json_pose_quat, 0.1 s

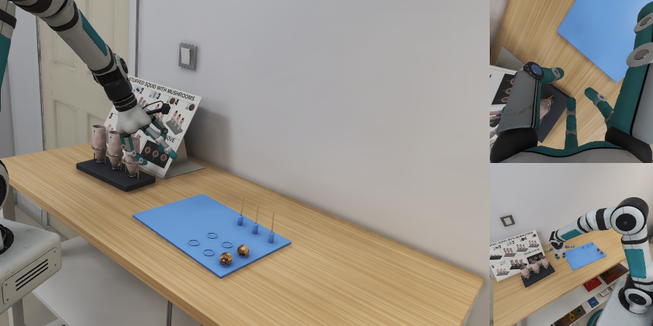R 608 -40 968, 30 -31 -90, -66 62 -43, 50, tips 0 -33 146, 112 -36 129, 19 27 147, -19 26 147, -112 -36 130. Base. Camera -403 -588 1372, 91 24 -34, 30 -95 11
{"arm": {"position": [0.608, -0.040, 0.968], "rotation": [0.079, -0.385, 0.896, -0.209], "gripper": 0.050, "thumb": [0.000, -0.033, 0.146], "index": [0.112, -0.036, 0.129], "middle": [0.019, 0.027, 0.147], "ring": [-0.019, 0.026, 0.147], "little": [-0.112, -0.036, 0.130]}, "base": [0.000, 0.000, 0.000]}

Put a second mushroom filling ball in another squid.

{"arm": {"position": [0.584, -0.088, 0.959], "rotation": [0.071, -0.337, 0.915, -0.211], "middle": [0.019, 0.026, 0.147], "ring": [-0.019, 0.027, 0.147], "little": [-0.113, -0.036, 0.130]}}
